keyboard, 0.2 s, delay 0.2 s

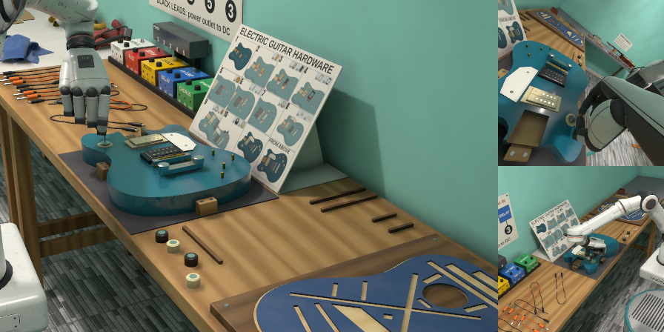R -323 645 1614, 2 100 -8, 28 -8 -96, 0, tips 25 52 155, 26 80 157, 9 63 94, -14 59 84, -31 58 76. Base. Camera 1520, 1 41 91, 100 -2 0

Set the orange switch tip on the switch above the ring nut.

> d3 w1 l1
